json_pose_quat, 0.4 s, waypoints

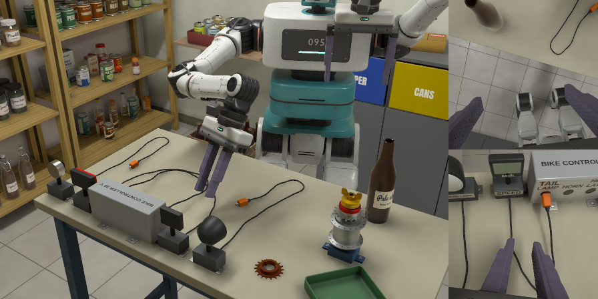R 647 -245 71, 38 -30 -88, -62 -78 0, 28. L 430 98 291, 0 0 -100, 0 -100 0, 128. Base. Camera 1623 -31 735, -86 -15 -49, -16 99 -1
{"right": {"position": [0.647, -0.245, 0.071], "rotation": [0.081, 0.915, -0.319, 0.234], "gripper": 0.028}, "left": {"position": [0.430, 0.098, 0.291], "rotation": [0.000, 1.000, 0.000, 0.000], "gripper": 0.128}, "base": [0.000, 0.000, 0.000]}

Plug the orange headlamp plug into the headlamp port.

{"right": {"position": [0.597, -0.156, 0.052], "rotation": [0.096, 0.873, -0.436, 0.195]}, "left": {"position": [0.430, 0.097, 0.292]}}
